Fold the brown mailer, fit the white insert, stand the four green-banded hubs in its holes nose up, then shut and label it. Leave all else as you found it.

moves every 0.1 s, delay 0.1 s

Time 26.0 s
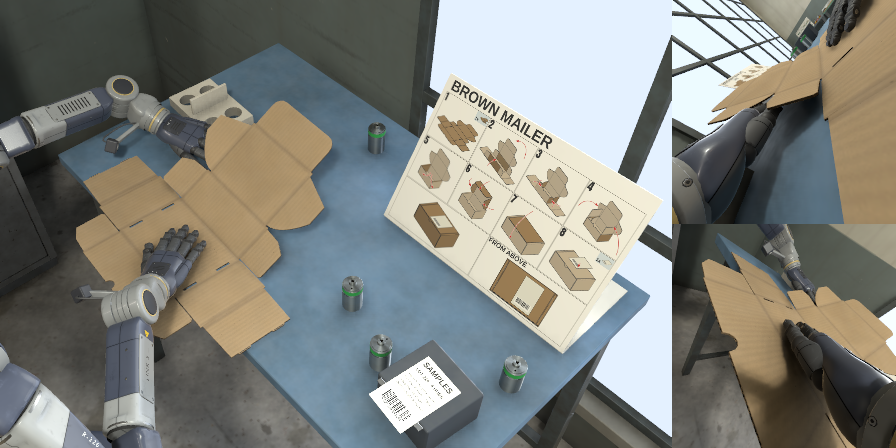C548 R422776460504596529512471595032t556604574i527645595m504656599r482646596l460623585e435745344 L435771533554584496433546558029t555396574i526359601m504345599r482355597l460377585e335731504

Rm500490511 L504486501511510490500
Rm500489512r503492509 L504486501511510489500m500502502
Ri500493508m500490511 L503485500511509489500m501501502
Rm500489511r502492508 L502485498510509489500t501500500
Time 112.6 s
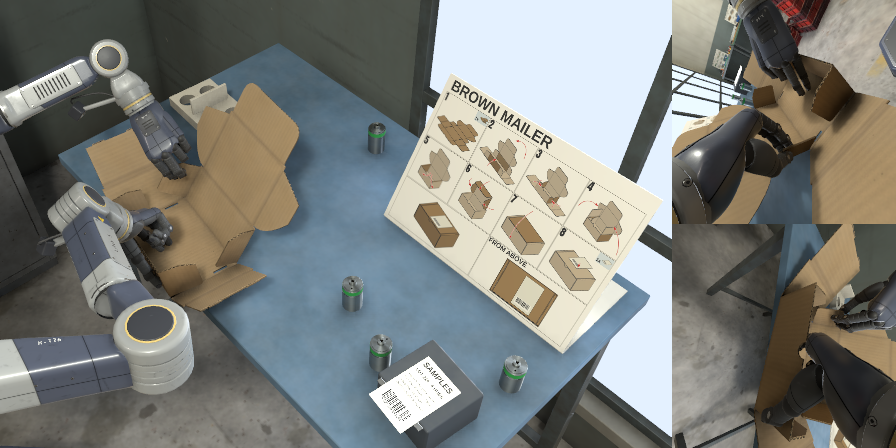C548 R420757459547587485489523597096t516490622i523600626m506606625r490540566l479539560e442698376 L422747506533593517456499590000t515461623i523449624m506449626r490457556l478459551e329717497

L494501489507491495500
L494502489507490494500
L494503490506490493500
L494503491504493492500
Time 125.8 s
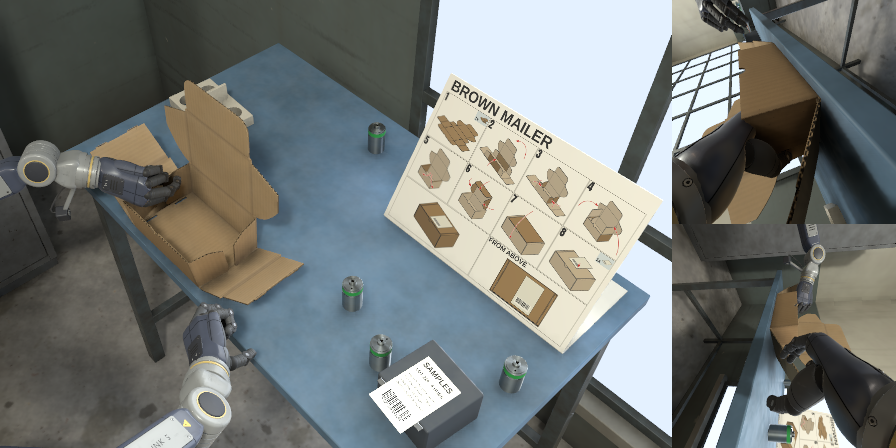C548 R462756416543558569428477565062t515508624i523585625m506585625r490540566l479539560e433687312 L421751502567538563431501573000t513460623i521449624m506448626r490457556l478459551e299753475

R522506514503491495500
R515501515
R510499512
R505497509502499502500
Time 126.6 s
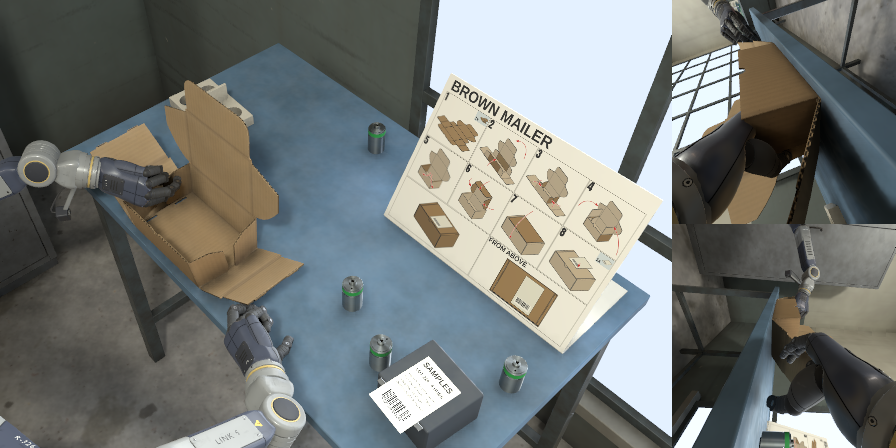C548 R470755425529548583419468548062t515508624i523585625m506585625r490540566l479539560e439696322 L421751502567538563431501573000t513460623i521449624m506448626r490457556l478459551e299753475

R492487516512495512500
R491487518512495511500e504517515
R490485519511495510500
R491482522507497509500
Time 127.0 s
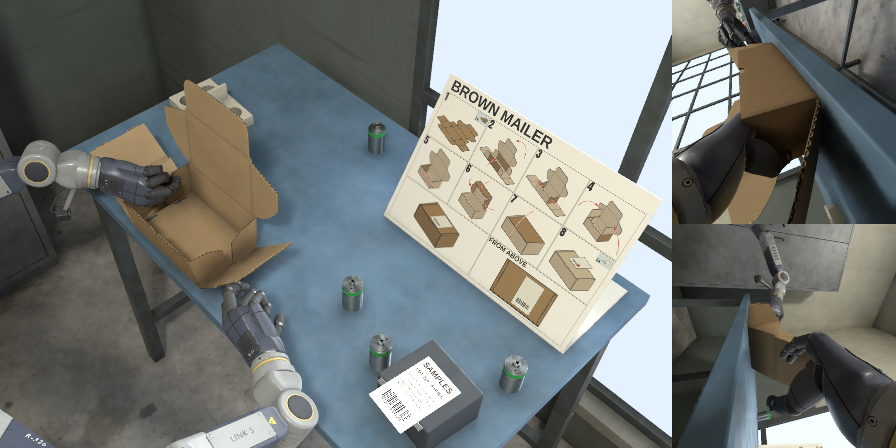C548 R466749432515537592423446534062t515508624i523585625m506585625r490540566l479539560e441703328 L421751502567538563431501573000t513460623i521449624m506448626r490457556l478459551e299753475

R492479525502498508500
R490478527497499507500
R489480527493500505500
R489484523493500503500
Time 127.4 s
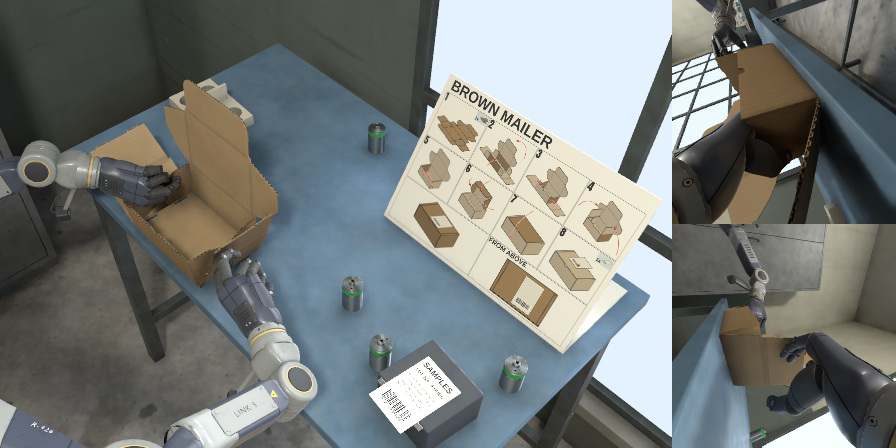C548 R462740443508537592429437532062t515508624i523585625m506585625r490540566l479539560e443699333 L421751502567538563431501573000t513460623i521449624m506449626r490457556l478459551e299753475

R490490517493500502500m501501500
R493495509495501501500
hold
R500500501
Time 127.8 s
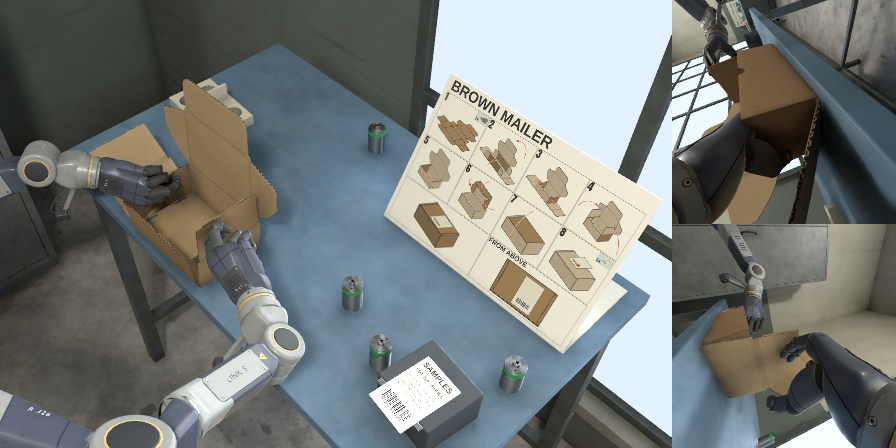C548 R459736449508545589431438538063t515508624i523585625m507586625r490540566l479539560e444694335 L421751502567538563431501573000t514460623i521449624m506449626r490457556l478459551e299753475

Ri501501500m499500500
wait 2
Ri500502500
R499500501
Re501496503
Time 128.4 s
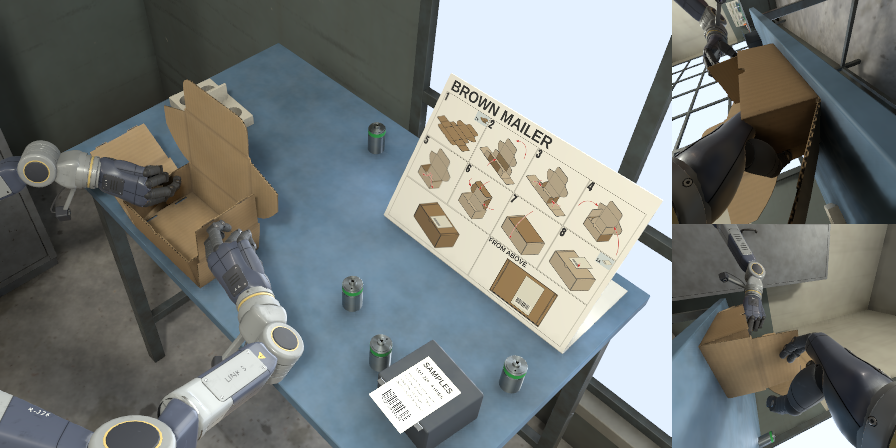C548 R459736449508545589431438537063t515508624i524585625m506586625r490540566l479539560e444694335 L421751502567538563431501573000t514460623i521449624m506449626r490457556l478459551e299753475

Ri500502501
hold
hold
hold
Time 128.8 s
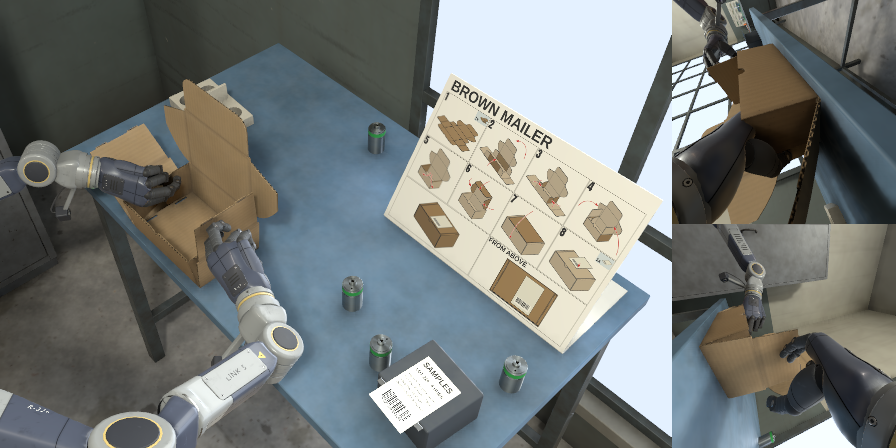C548 R459736449508545589431438537063t515508624i524586626m506586625r490540566l479539560e444693336 L421751502567538563431501573000t514460623i521449624m506449626r490457556l478459551e299753475

R499500501e500506499
Ri500500499e498515494
Re496523491
Re495525491
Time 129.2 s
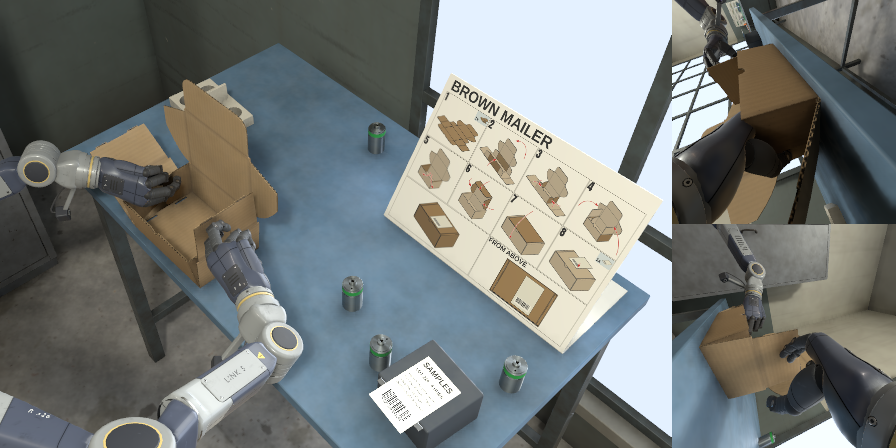C548 R459736449508545589431438537063t515508624i524585626m506586625r490540566l479539560e443699333 L421751502567538563431501573000t514460623i521449624m506449626r490457556l478459551e299753475

Re495527494
Re494526495
Re494524497
R496500505499500501500e495520500
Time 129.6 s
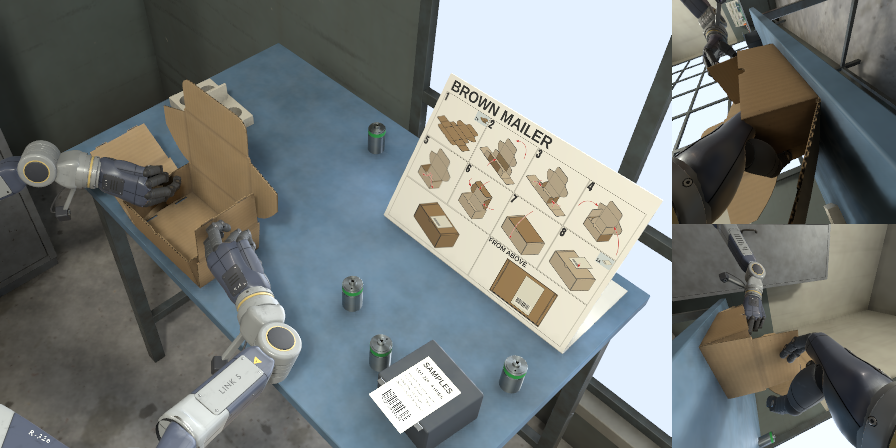C548 R459736449508545589431438537063t515508624i524585625m506586625r490540566l479539560e440710331 L421751502567538563431501573000t514460623i521449624m506449626r490457556l478459551e299753475

R492500510497500501500e498510503
R487500515494501502500e503495505
R484502519490503502500
R485505518486504501500
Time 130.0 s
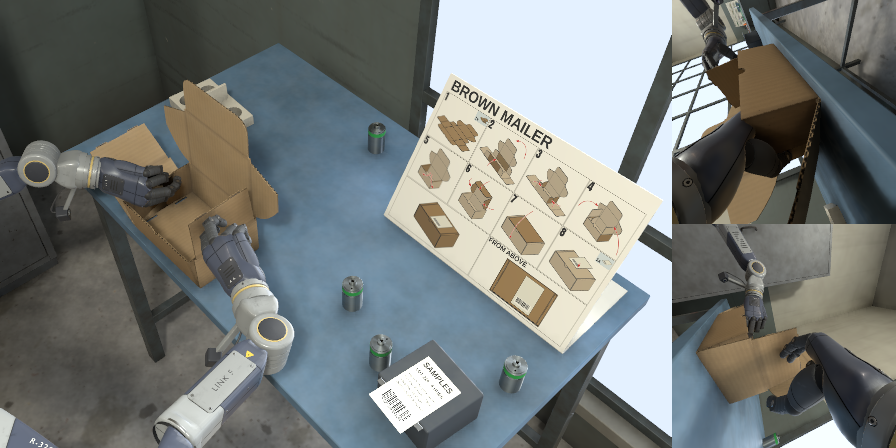C548 R455737454508551585433439542063t515508624i524585625m506586625r490540566l479539560e441709333 L421751502567538563431501573000t514460623i521449624m506448626r490457556l478459551e299753475

R489506514484504500500i501501500
R491507512483503499500
R493507510482502498500i501502500
R494506509482501498500
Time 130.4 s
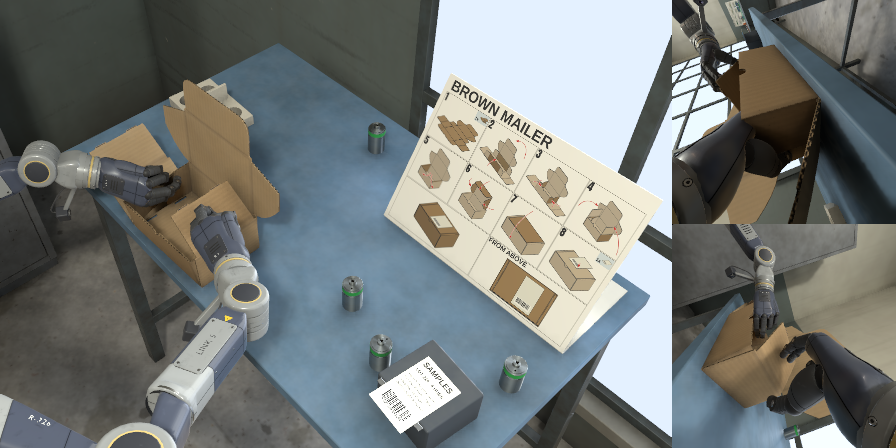C548 R451740459512570570435452559063t515508624i524585625m506586625r490540566l479539560e445692339 L421751502567538564431500572000t514460623i521448624m506449626r490457556l478459551e299753475

R495505508482500498500
R496505506485499498500i500501501
R496504505489499498500
R497503503494500498500
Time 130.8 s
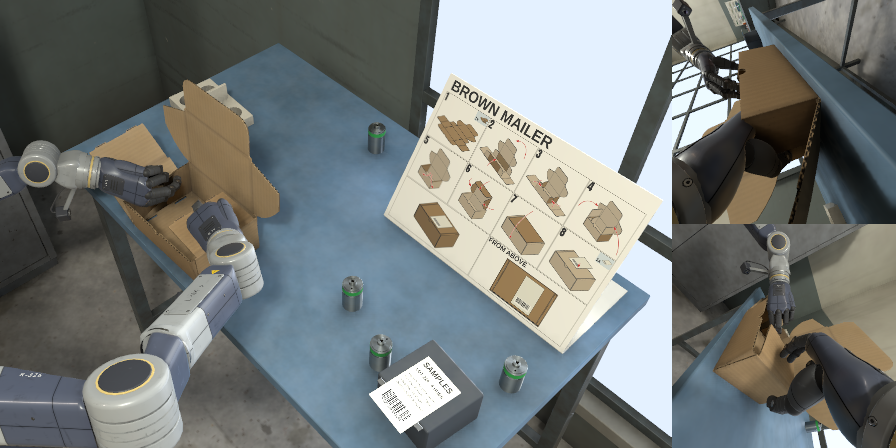C548 R449743460513585552434469568063t515508624i523586626m506586625r490540566l479539560e445678350 L421751502567538564431501572000t514460623i521448624m506448626r490457556l478459551e299753475

R499501501497500499500i501500500
hold
R500501501i501499500
Rt500502500i501500500m500498500
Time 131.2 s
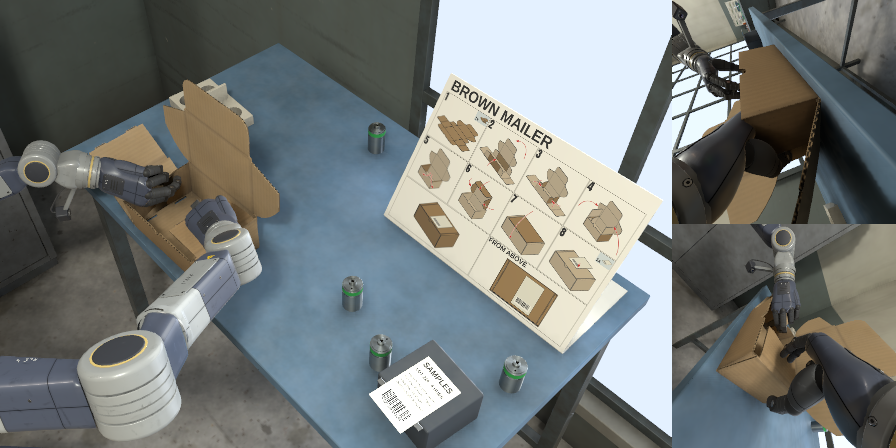C548 R449743461514587548434472569064t515508624i523587626m506586625r490540566l479539560e444676351 L421751502567538564431500572000t514460623i521448624m506448626r490457556l478459551e299753475

R498503504499500498500t500505500i500496500m500495500
R495506508497500496500t500505500
R493508511495500495500t500505500i500496500m500495500
R494509511496500494500t500504500i500496500m500495500
